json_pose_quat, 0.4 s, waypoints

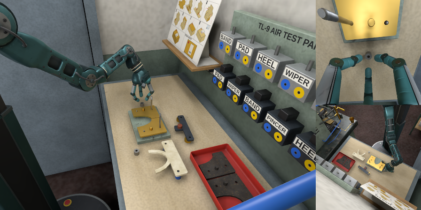R 382 424 67, 0 0 -100, -97 25 0, 35, tips 0 -26 152, 23 13 153, -22 13 152. Base. Camera 519 -482 655, -5 82 -57, 100 7 1
{"arm": {"position": [0.382, 0.424, 0.067], "rotation": [0.002, -0.611, 0.791, -0.001], "gripper": 0.035, "thumb": [0.000, -0.026, 0.152], "index": [0.023, 0.013, 0.153], "middle": [-0.022, 0.013, 0.152]}, "base": [0.000, 0.000, 0.000]}

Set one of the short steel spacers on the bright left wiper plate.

{"arm": {"position": [0.381, 0.423, 0.031], "rotation": [0.003, -0.611, 0.791, 0.000], "index": [0.023, 0.013, 0.152], "middle": [-0.023, 0.013, 0.152]}}
